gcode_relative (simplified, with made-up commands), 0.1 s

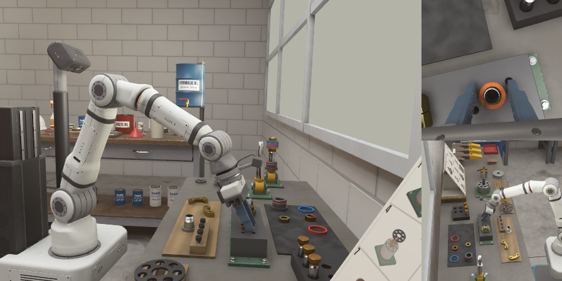R 649 -132 75, 44 -2 -90, -5 -100 0, 40. Base. Camera 679 -957 397, -16 98 -13, 99 17 2

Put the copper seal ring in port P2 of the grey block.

G91 G1 X0.0 Y0.0 Z0.0 A0.0 B0.0 C0.0 S43.7
